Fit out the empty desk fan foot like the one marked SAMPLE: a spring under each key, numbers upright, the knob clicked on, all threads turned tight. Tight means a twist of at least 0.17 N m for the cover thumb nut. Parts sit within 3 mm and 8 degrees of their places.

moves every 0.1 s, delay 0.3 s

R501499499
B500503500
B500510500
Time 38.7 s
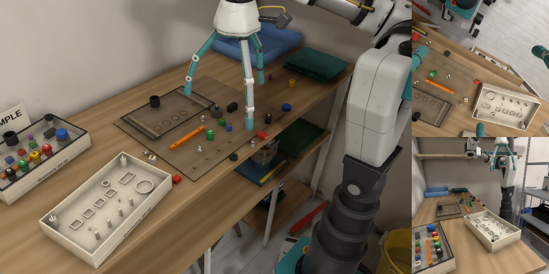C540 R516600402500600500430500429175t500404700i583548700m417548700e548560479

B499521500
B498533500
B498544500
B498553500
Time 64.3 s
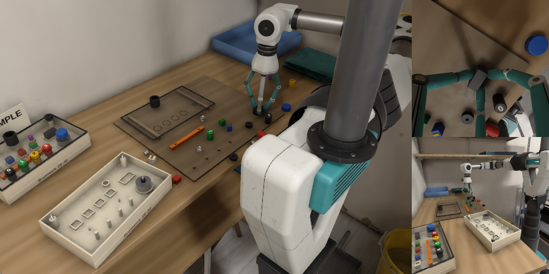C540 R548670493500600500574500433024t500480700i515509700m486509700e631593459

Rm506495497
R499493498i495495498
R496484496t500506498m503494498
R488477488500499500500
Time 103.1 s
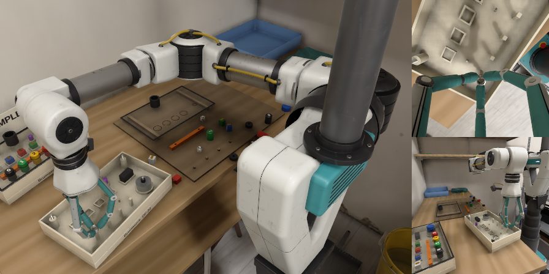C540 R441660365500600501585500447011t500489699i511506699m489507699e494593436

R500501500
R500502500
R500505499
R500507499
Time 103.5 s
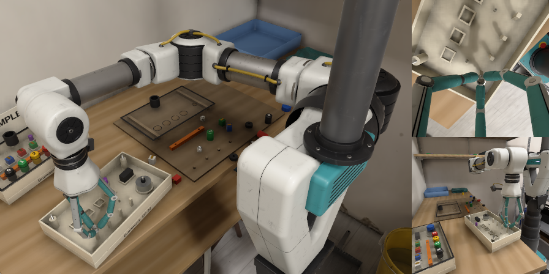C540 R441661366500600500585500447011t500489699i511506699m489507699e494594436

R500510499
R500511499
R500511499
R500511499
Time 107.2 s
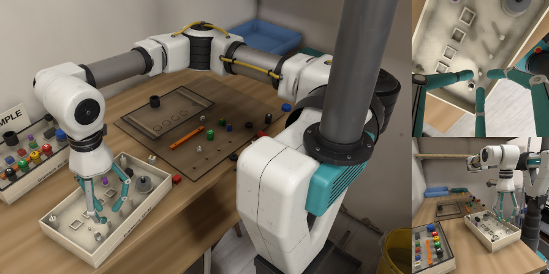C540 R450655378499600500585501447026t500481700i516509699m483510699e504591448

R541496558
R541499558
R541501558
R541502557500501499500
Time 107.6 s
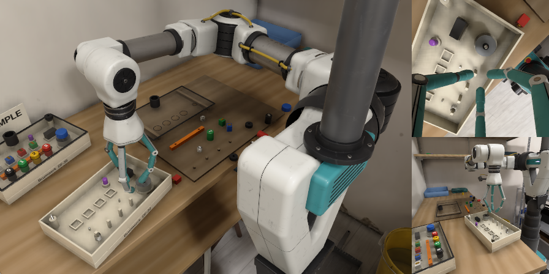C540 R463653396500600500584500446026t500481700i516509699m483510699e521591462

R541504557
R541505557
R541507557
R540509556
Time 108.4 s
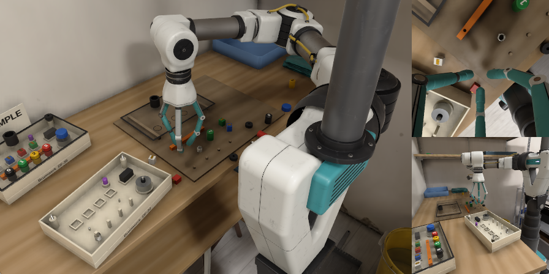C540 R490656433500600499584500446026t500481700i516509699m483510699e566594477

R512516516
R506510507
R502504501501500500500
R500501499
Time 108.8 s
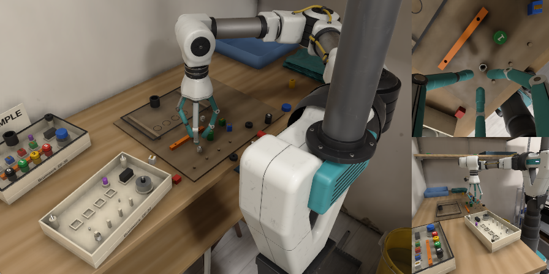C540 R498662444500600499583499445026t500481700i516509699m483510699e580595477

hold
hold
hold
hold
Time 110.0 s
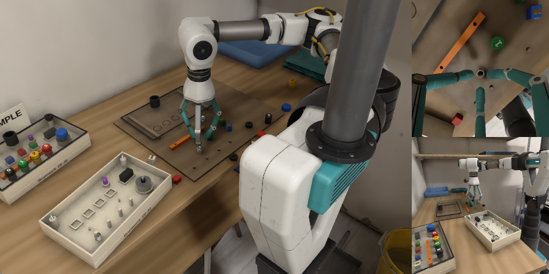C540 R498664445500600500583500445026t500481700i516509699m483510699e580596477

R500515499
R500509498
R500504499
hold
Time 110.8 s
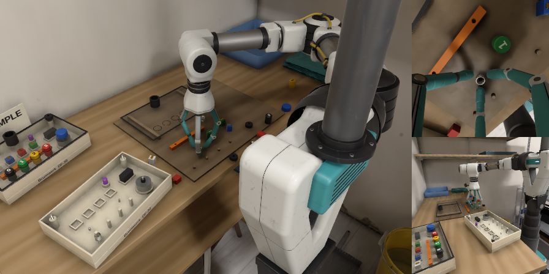C540 R498672445500600500583500445025t500481700i516509699m483510699e580599477

Rt500505500
Rt500505500i496498500m504498500
Rt500505500i496498500m504497500
Rt500505500i496498500m504497500
Rt500501500i499499500m501499500
Rt500505498i494496497m507496497
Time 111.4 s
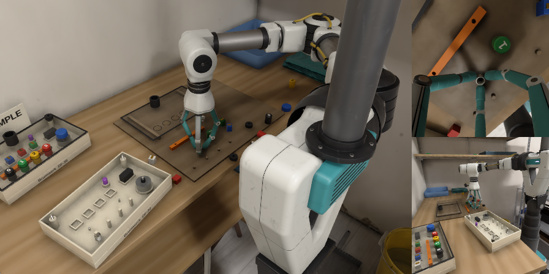C540 R498672445500600500583500445014t500488700i512507699m488507700e580599477

R499498498i493495497m508496497
R498490497
R496480493t500505498i494497498m507496497
R488475481
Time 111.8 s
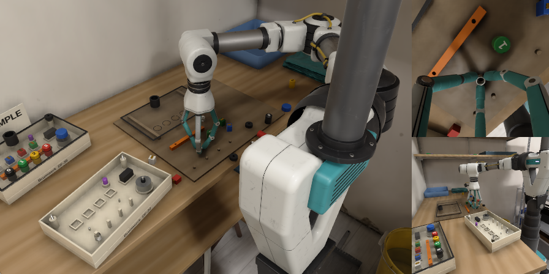C540 R498672445500600500583500445012t500489700i511506699m489507700e580599477

R479475468
R470478455e450493499
R464481448e439493495
R461483443500499500500e434493491
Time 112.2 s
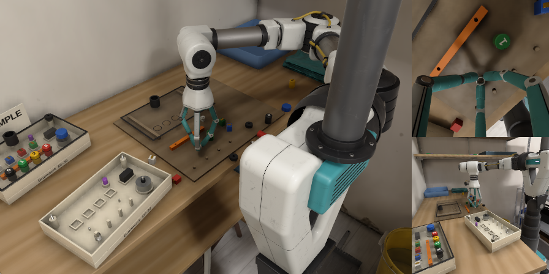C540 R496666442500600500583500445011t500489699i510506699m489507699e575597477

R460486441
R460487440
R460489440
R460490440
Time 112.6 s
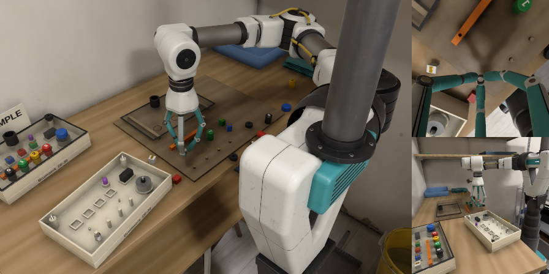C540 R484661426500600500584500445011t500489699i510506699m489507699e554595475

R460491440500499500500
R460492440
R460493440
R460495440
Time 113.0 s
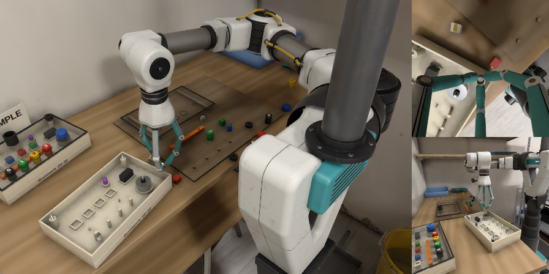C540 R471657408500600500584500446011t500489699i510506699m489507699e531594468

R461497442
R464500446
R468503452500499501500
R477509464
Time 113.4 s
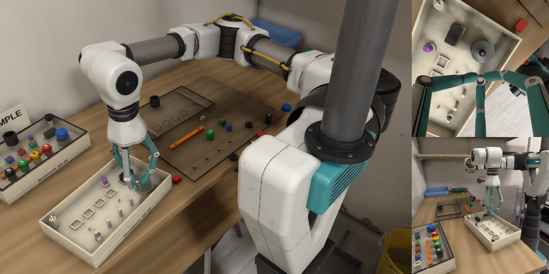C540 R458655390501600500584499446011t500489699i510506699m489507699e511593455

R485514476
R492512488
R497507494
hold
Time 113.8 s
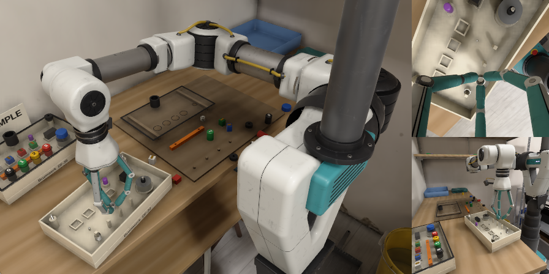C540 R448657375501600500585499447011t500489699i510506699m489507699e501593444

hold
hold
hold
R500500500
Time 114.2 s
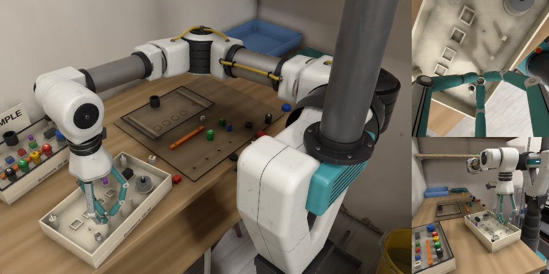C540 R446660373500600500585500447011t500489699i510506699m489507699e500594444

hold
R500502500
R500503499
R500506499
R500508499
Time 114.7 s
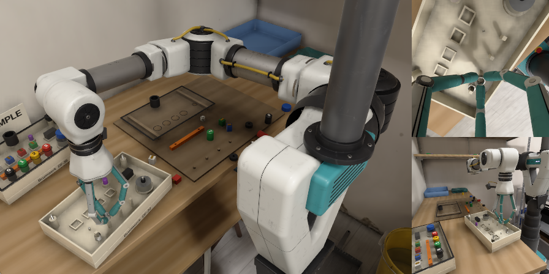C540 R446660374500600500585500447011t500489699i510506699m489507699e500595444

R500509499
R500509499
R500509498
R500509498
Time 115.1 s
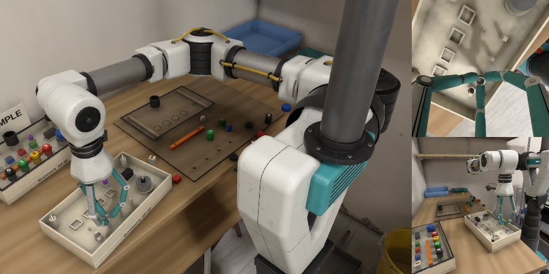C540 R446662374500600500585500447011t500489699i510506699m489507699e501596444

R500509498
R500509499
R500508499
R500507499
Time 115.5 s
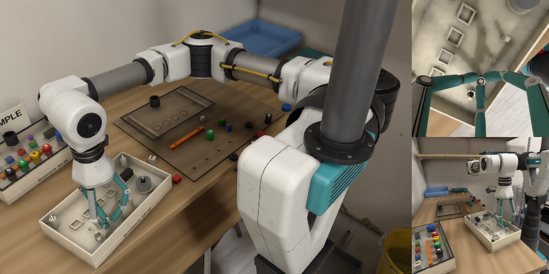C540 R446665374500600500585500447011t500489699i510506699m489507699e501598444

R500505499
hold
hold
hold
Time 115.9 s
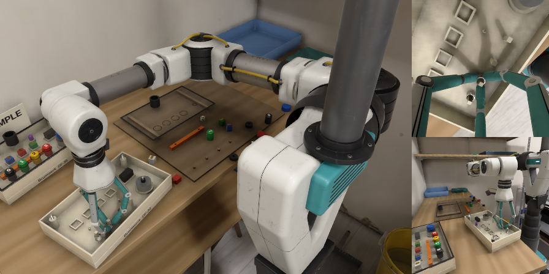C540 R446668374500600500585500447011t500489699i510506699m489507699e501599444

hold
hold
hold
R501500499
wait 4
Rt500502500i497498499m503498499
Rt500501500i500500501m500500501
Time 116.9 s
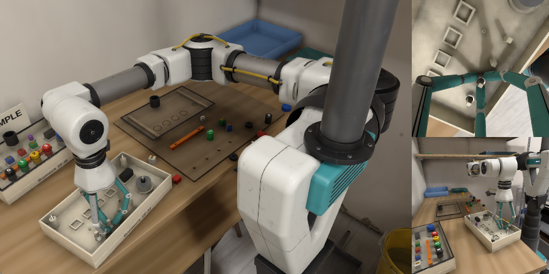C540 R446668374500600500585500447011t500489699i510506699m489507699e501599444

Rt500499500i501501500m499500500
Rt500498500i501501500m499501500
Ri502501499m498501499
Rt500497500i503501500
Rt500493500i505503500m495503500
Rm496502500
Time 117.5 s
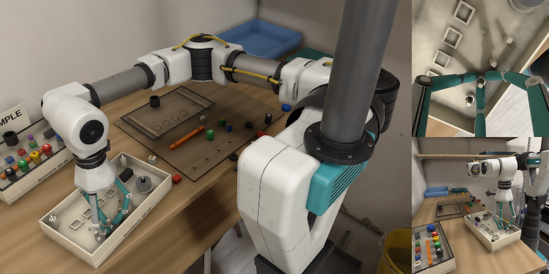C540 R446669374500600500585500447015t500487700i512507699m487508700e501599444

Ri503502500
hold
R500494499t500499500
R500484499500499500500
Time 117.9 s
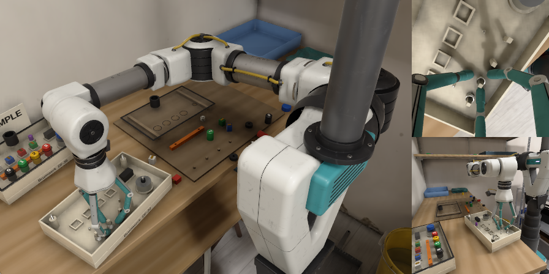C540 R446669374500600500585500447027t500480700i517510699m483510699e501599444

R504473506500497501500
R510466519500494501500
R517467534501492501500
R524472548501490501500
R528478556502489501500
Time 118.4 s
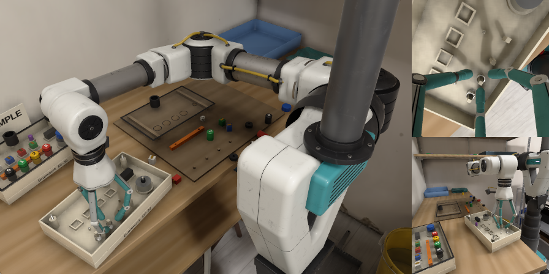C540 R447664375500600500586500448028t500479700i517510700m482510699e502596446

R530484561502488501500
R531488563502487501500
R531492563502486501500
R532494563502486501500
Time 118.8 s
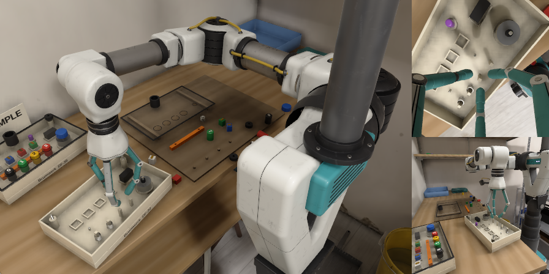C540 R454655390498600501591502458028t500479700i517510700m482510699e515591458

R531496563503485501500
R531497563503485500500
R531499563503485500500
R531500563503485500500
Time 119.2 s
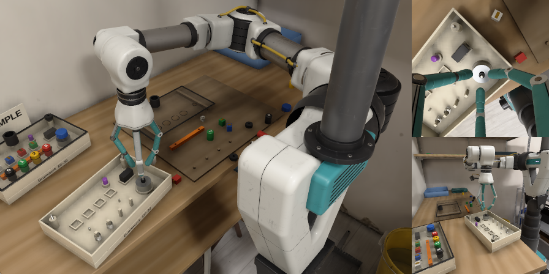C540 R464653411496600502596505472028t500479700i517510700m482510699e535590470

R532502564503485501500
R532502564503485501500
R532503563503485501500e565499508
R531504563503486501500
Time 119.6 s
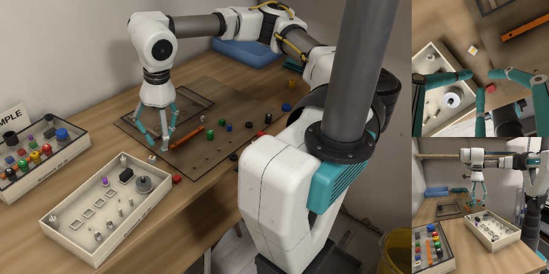C540 R475652431495600504599506489028t500479700i517510700m482510699e555591476

R531505563504486501500
R531507563504486501500
R531508562504487500500
R529510559503488500500
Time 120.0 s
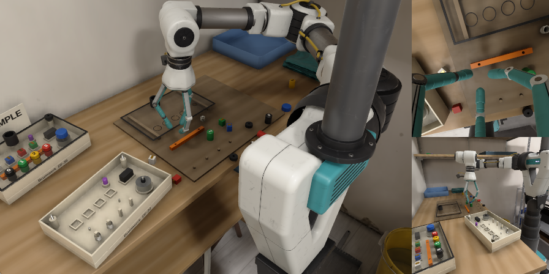C540 R485654452492600506600507505028t500479700i517510700m482510699e576591478

R526511554503489500500
R521513544503490500500
R515516531502492500500
R510515518502494500500
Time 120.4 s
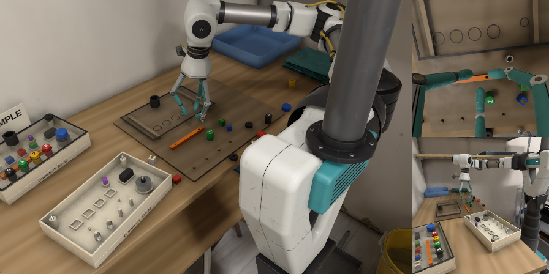C540 R495657472491599508598507520028t500479700i517510700m482510699e591592476

hold
hold
hold
hold
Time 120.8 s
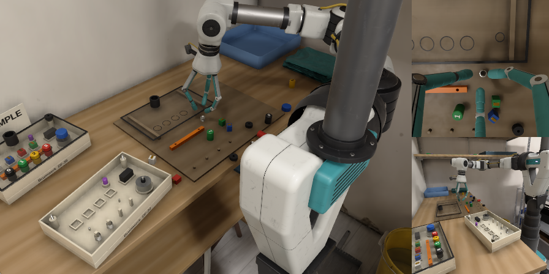C540 R500662482490599509596507528028t500479700i517510700m482510699e596593475

R500505498
R500511498
R500518498
R500520498
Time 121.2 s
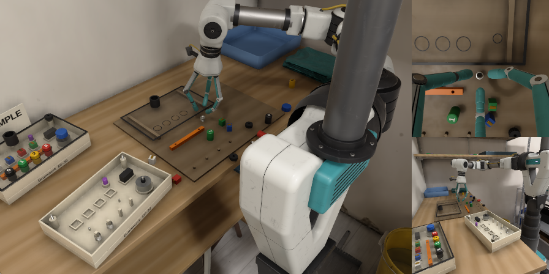C540 R500663483490599510595507529028t500479700i517510700m482510699e596593475

R500519498
R500515498
Re501499500
R500503499
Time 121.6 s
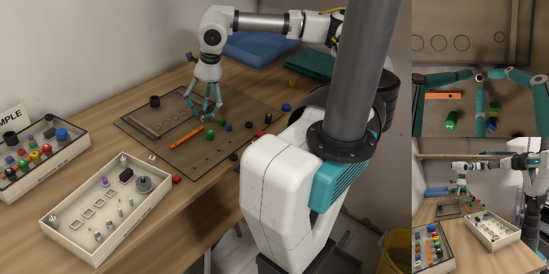C540 R500669483490599510595507529028t500479700i517510700m482510699e596595475

hold
hold
R500499498
hold
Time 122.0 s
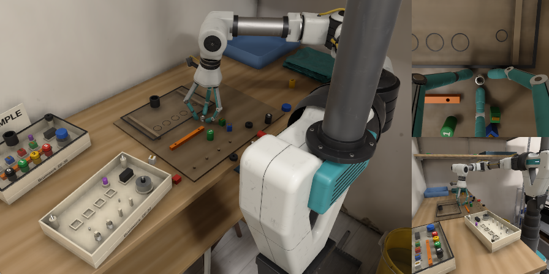C540 R500671483490599510595507529028t500479700i517510700m482510699e596595475

hold
hold
R500498498
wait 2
Rt500505500i496497500m504498500
hold
Rt500505500i496497500m504498500
Rt500505500i496498500m504498500
Rt500505500i496498500m504498500
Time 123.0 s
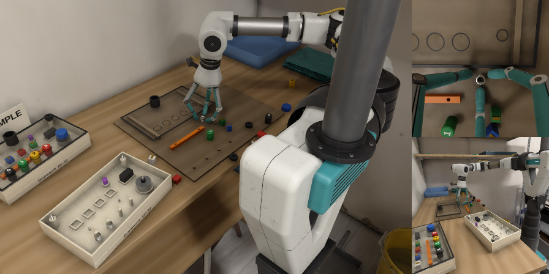C540 R500671482490599510595507529023t500482700i516509700m484509699e596595475

Rt500505500i496498500m504498500
Rt500501500i499499500m500499500
Rt500505498i494496498m505496498
Rt500506497i492495496m507495497
